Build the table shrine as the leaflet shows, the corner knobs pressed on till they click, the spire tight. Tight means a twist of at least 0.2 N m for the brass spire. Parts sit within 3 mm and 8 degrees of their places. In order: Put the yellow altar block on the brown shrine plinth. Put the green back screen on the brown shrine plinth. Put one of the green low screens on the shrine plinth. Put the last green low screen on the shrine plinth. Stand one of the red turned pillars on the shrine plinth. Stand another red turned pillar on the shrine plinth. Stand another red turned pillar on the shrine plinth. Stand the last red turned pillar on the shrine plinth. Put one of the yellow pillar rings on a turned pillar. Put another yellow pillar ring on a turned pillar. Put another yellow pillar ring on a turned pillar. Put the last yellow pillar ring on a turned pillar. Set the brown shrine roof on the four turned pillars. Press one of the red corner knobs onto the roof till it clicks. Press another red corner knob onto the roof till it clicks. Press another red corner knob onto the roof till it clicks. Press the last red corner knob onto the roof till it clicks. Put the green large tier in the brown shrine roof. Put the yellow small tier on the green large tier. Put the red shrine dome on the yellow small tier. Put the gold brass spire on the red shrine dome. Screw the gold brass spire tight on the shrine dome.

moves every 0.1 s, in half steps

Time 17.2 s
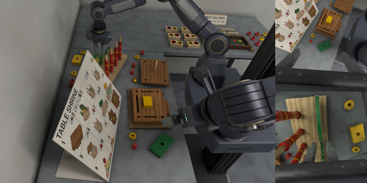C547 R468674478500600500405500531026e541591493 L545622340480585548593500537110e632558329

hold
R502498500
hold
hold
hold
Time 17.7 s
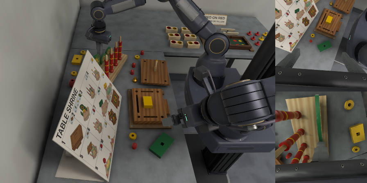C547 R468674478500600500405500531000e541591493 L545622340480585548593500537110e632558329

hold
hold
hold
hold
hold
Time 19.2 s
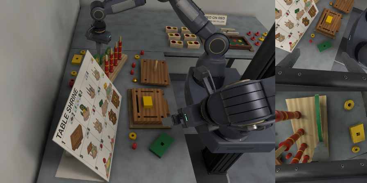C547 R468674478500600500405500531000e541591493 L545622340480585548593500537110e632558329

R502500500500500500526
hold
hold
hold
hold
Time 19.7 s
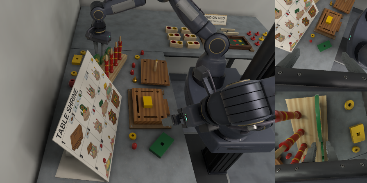C547 R468674477501600500405501531026e541591493 L545622340480585548593500537110e632558329

hold
R502488502
R502474502
R500456498
R498442492
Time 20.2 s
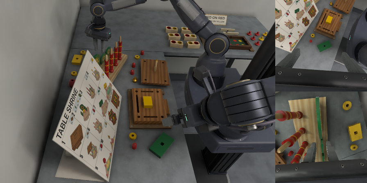C547 R468670478501600500405501531026e542590493 L545622340480585548593500537110e632558329

R493434477
R486438454
R483458438
R484486440500502500500
R487510458
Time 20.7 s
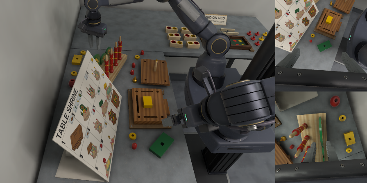C547 R464658465501600500405501531026e539588485 L545622340480585548593500537110e632558329

R496524480
R499522496
R502512502
R502502502
hold
hold
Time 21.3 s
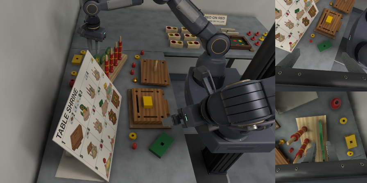C547 R463662463500600500405500532026e538590484 L545622340480585548593500537110e632558329

hold
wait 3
R502512500
R502528498500498502500e493514507
R502542498
R502546500
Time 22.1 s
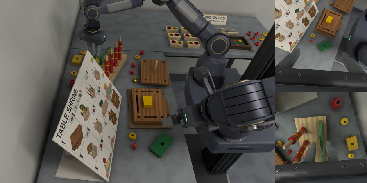C547 R463667463500600500405500531026e537592485 L545622340480585548593500537110e632558329

R502542502500500500500
R502532502
R502516500
hold
hold
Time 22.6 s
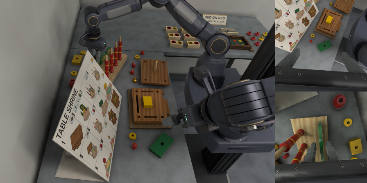C547 R463674463500600500405500531026e536594485 L545622340480585548593500537110e632558329

R500498500500500500474
hold
hold
hold
hold
R504498501
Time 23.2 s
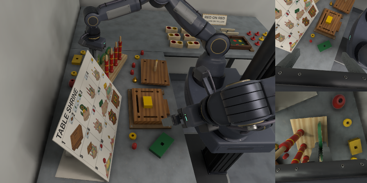C547 R463674463500600500405500531007e535595485 L545622340480585548593500537110e632558329

hold
hold
hold
R502480500
R502462500
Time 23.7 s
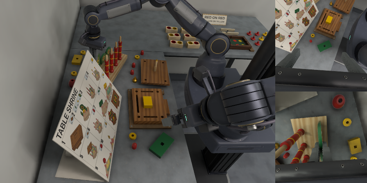C547 R463672463500600500405500531007e536594485 L545622340480585548593500537110e632558329

R502450500
R502444502
R502434502
R502422500
R504408499
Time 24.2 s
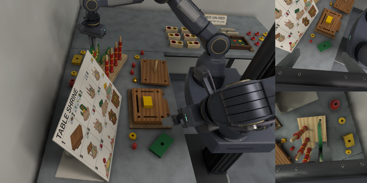C547 R463655463500600500405500531007e538589483 L545622340480585548593500537110e632558329

R505394497500498500500
R514392489500496500500
R528404476500494500500
R546416458500490500500
R564436442500488500500
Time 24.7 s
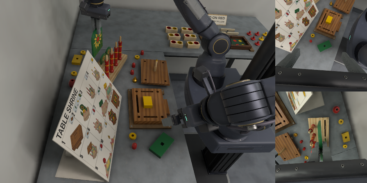C547 R470630456500600500403500525007e544580479 L545622340480585548593500537110e632558329

R576460431500488500500
R579480428500488500500e544460507
R581498428500488498500
R583508426500486498500
R581520426498486500500
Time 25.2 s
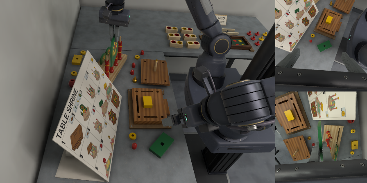C547 R491628437500600501401500513007e556569480 L545622340481585548593500537110e631558329

R579528427498486500500
R578538431500486500500
R572546434500486500500
R569554437500486500500
R567564439500488498500
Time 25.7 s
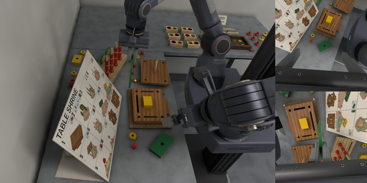C547 R510640419499600501400499501007e560565478 L545622340480585548593500537110e631558329

R558576447500488498500
R549584459498490500500
R533582473498492500500
R519572484500494500500
R511556494
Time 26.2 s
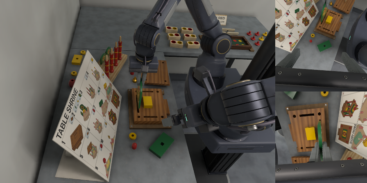C547 R519661410500600501400500493007e554568472 L545622340480585548593500537110e631558329

R504538499
R502518502
hold
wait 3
R500498502
R498500502
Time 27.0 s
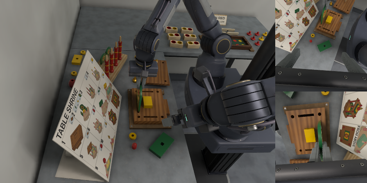C547 R520665410500600500400500493007e552570471 L545622340480585549593500537110e631558329

hold
R500502502
R500506502
R502508502
R502508502
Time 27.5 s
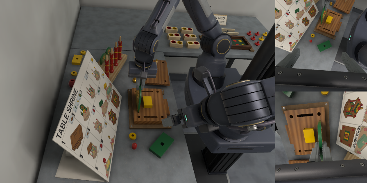C547 R519667410500600500400500493007e552570471 L545622340480585548593500537110e631558329

R502506502
hold
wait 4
R501500504
hold
hold
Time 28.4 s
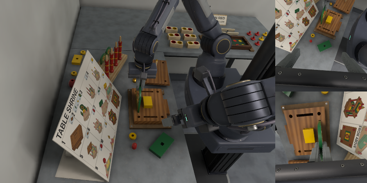C547 R519668411500600500400500493007e551570471 L545622340480585548593500537110e631558329

hold
R502510502e491508504
R502522502
R502522502
R502514502
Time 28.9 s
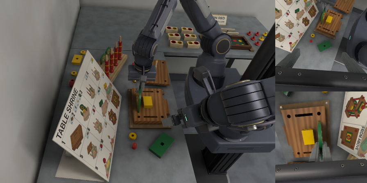C547 R519671411500600500400500493007e549572471 L545622340480585548593500537110e631558329

hold
hold
R500500500
hold
R500500502498500500515
hold
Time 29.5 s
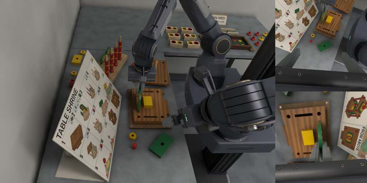C547 R519672411500600500400500493007e549573471 L545622340480585549593500537110e631558329

hold
hold
hold
R502500500
R502496500500500500504
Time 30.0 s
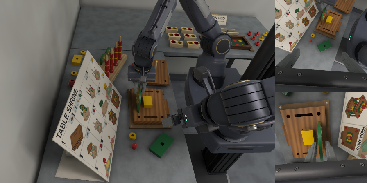C547 R519672411500600500400500493022e549573471 L545622340480585548593500537110e631558329

R502482502
R501462504
R497440513500502502500
R487424525500506500500
R475424546500508500500
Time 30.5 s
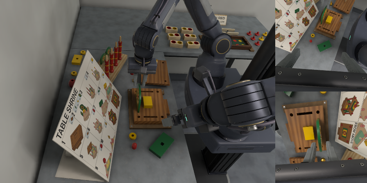C547 R518661413500600500400500495026e554569474 L545622340480585549593500537110e631558329

R462434565500508500500
R455448577500510500500
R448460586500512500500
R445474591500512500500
R446482593500512500500
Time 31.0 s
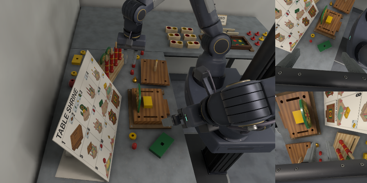C547 R507648431500600500400500504026e561566484 L545622340480585549593500537110e631558329

R446492593500512500500
R447498591500512500500
R445504591502514500500
R445510591502514502500
R445518591500512502500
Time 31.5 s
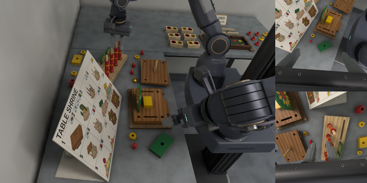C547 R490648457500600500401500516026e559570490 L545622340480585548593500537110e631558329

R445526591500512502500
R448534586500512500500
R452542582500512500500
R455554577500510502500e464550524
R459566568500510502500
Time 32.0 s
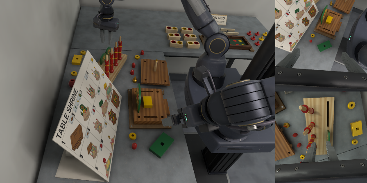C547 R476658480500600500404500527026e550581495 L545622340480585548593500537110e632558329

R471572549500508502500
R483574534500506500500
R493556516
R497540505
R502518500
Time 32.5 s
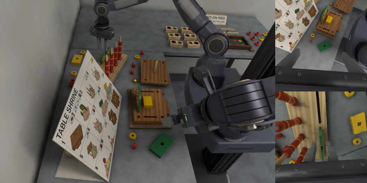C547 R471675487500600499405501531026e544590498 L545622340480585548593500537110e632558329

R502506500
hold
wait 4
R504498497
hold
hold
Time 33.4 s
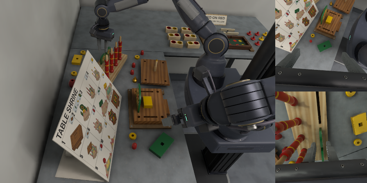C547 R471676487500600499405500531026e544590498 L545622340480585548593500537110e632558329

hold
R502512500
R502526498
R502540498
R502546500500502502500
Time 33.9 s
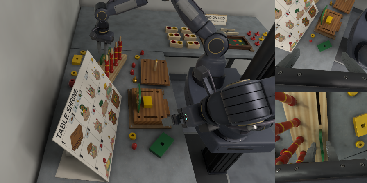C547 R471681487500600499405500531026e543592498 L545622340480585548593500537110e632558329

R502538500
R502528500
R502514500
hold
hold
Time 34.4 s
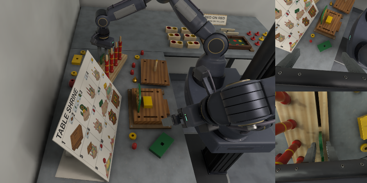C547 R471688487500600500405500532026e541595498 L545622340480585548593500537110e632558329

R502498500500500500474
hold
hold
hold
hold
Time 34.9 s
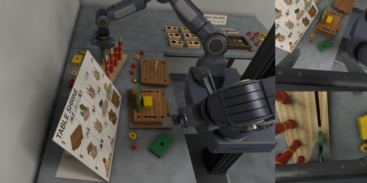C547 R471688487500600500405500531007e541595498 L545622340480585548593500537110e632558329

R502498500
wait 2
R502480500
R502462500
R502448500
R502444500
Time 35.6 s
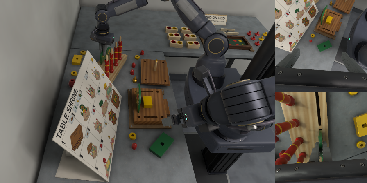C547 R471681487500600500405500532007e543592498 L545622340480585548593500537110e632558329

R502432500
R500418500
R502404500500502500500
R505394497500504500500
R516390489500512500500
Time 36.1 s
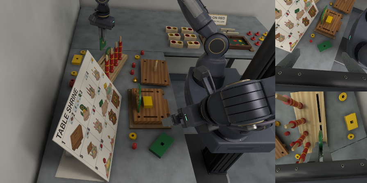C547 R471659486499600500406499533007e548584496 L545622340480585548593500537110e632558329

R531398473500520498500
R548412457500526500500e543450489
R560426445500528500500
R571446436500532500500
R577462429500534498500
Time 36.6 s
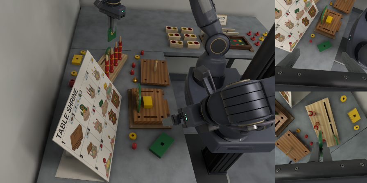C547 R484638475499600500416499554007e560570492 L545622340480585548593500537110e631558329

R583478426500538498500
R583490426500538498500
R579502428500538500500
R577512429500538500500
R576522431498538500500
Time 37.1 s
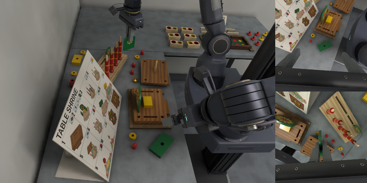C547 R505636455499600501439499579007e574561488 L545622340481585548593500537110e631558329

R576532431498538500500
R574544434500538498500
R569556437500538498500
R564568442498536500500
R557580449498534500500
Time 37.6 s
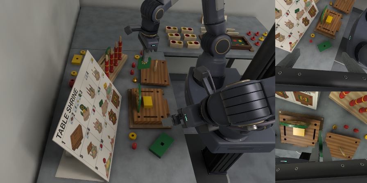C547 R525652437499600500472500596007e577558484 L545622340480585548593500537110e631558329

R547590460500532500500
R535596470500528500500
R523590481498522500500
R512578491498516500500
R507560496e460520484
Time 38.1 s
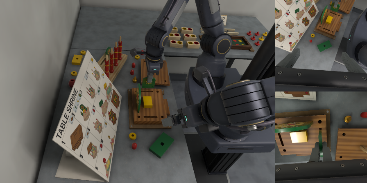C547 R531675431500600500493500600007e566561477 L545622340480585548593500537110e631558329

R504540499500504500500e469516490
R502520502
hold
hold
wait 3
R500498502
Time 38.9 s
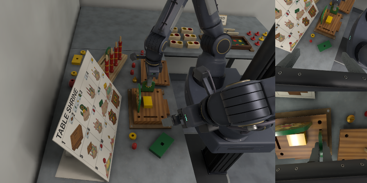C547 R531679431500600500494500600007e562564475 L545622340480585548593500537110e631558329

hold
hold
R502500502
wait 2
R500500502
R500502502
R502506500
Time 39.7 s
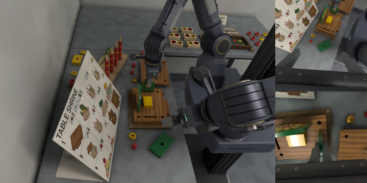C547 R531680431500600500494500600007e561564475 L545622340480585548593500537110e631558329

R502508500
R502506502
R502504502
R502502502
hold
hold
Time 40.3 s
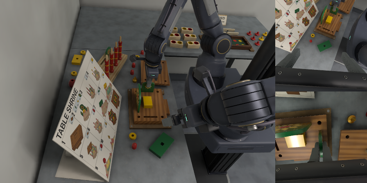C547 R531681431500600500493500600007e560564475 L545622340480585548593500537110e631558329

R500512502
R502522502
R502524502
R502514502
R502506502
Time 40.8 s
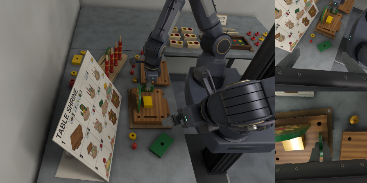C547 R531685431500600500493500600007e557566473 L545622340480585548593500537110e631558329

hold
hold
R502500502500500500515
hold
hold
hold
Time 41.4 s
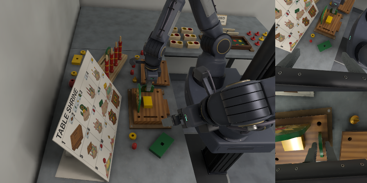C547 R531686431500600500493500600022e557566473 L545622340480585548593500537110e631558329

R500496500500500500504
R500482500
R500462502500498500500
R496440511500492500500
R488424521500488500500
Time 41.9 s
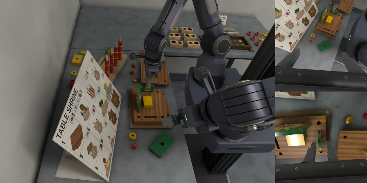C547 R531678432500600500491500600026e562563476 L545622340480585549593500537110e631558329

R477416535500482500500
R465418550500476500500
R458426562500472500500
R451434569500470500500
R448442574500468500500
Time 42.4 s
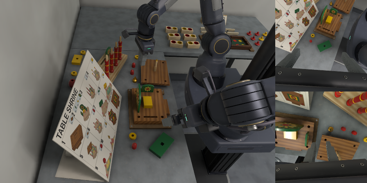C547 R519657447500600500467500594026e574560486 L545622340480585549593500537110e631558329

R446450576500466500500
R443458579500466500500
R443466579500464500500
R442472584502464502500
R442480584502464502500
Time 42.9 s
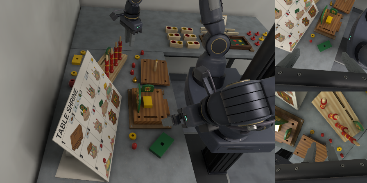C547 R504647468500600500439500579026e574562492 L545622340480585548593500537110e631558329

R438486586500462500500
R438496586500464500500
R440506584500466502500e459536527
R442516584502466502500e455544530
R445532579502466502500e452548526
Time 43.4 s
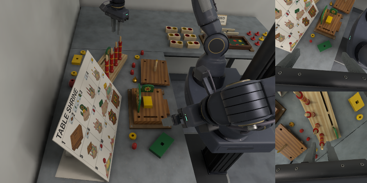C547 R487648490500600500417500555026e564571498 L545622340480585548593500537110e631558329

R446548574500468502500
R456566562500472500500
R465582550500474500500
R478584531500480502500
R487578517500484502500
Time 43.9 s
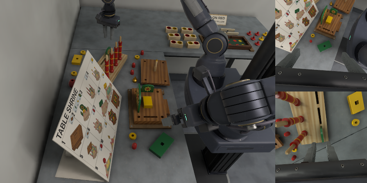C547 R477666503500600500407500536026e552585504 L545622340480585548593500537110e632558329

R495560505500490502500
R500542502
R502520500
hold
hold
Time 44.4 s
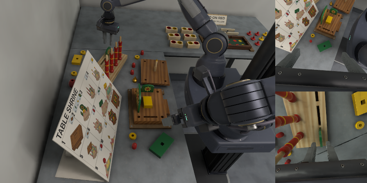C547 R476676504500600500405500532026e550589505 L545622340480585548593500537110e632558329

hold
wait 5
R504512497500498500500
R503526495
R504540497500498500500
R502544500
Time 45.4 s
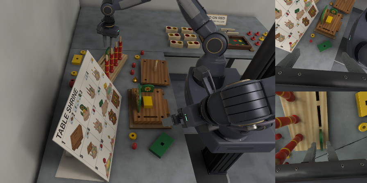C547 R477682503500600500405500531026e549591505 L545622340480585548593500537110e631558329

R502540500
R502530498
R502514500
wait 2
R502498500500500500474
hold
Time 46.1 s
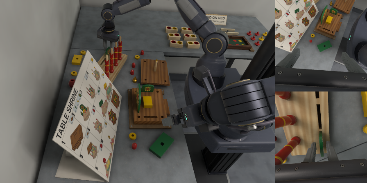C547 R477688503500600500405500531026e547594506 L545622340480585548593500537110e632558329

hold
hold
hold
hold
hold
hold
